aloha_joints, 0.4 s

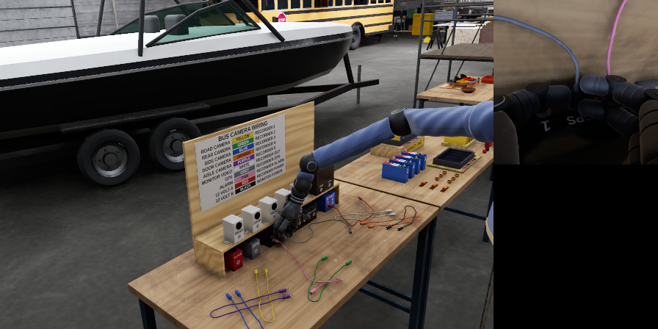R joints 69 58 -92 79 -46 -1 47, 868 -499 31, 31 22 -93, 42 84 34, 8, tips 0 -17 158, 15 14 159, -15 14 159. Torso joints 907. Base. Camera 553 1134 1012, 26 -90 -35, -97 -26 -5
[1.203, 1.010, -1.613, 1.376, -0.808, -0.016, 0.816, 0.05, 0.000, -0.017, 0.158, 0.015, 0.014, 0.159, -0.015, 0.014, 0.159, 0.907, 0.000, 0.000, 0.000]

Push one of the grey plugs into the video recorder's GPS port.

[1.211, 1.038, -1.607, 1.421, -0.824, -0.021, 0.816, 0.16, 0.000, -0.023, 0.159, 0.015, 0.023, 0.160, -0.015, 0.025, 0.160, 0.907, 0.000, 0.000, 0.000]
